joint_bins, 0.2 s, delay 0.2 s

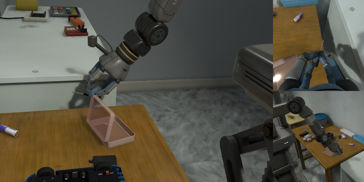R joints -49 69 89 121 23 -15, 310 450 68, 10 63 -77, 62 -64 -45, 5, tips 0 -7 124, 6 0 124, 0 12 122, -8 0 124. Torso joints 242. Camera -399 555 420, 85 -28 -44, -27 -96 8

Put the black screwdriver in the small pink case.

127 127 129 128 127 129 0 128 128 128 128 128 128 128 128 128 128 128 128 128
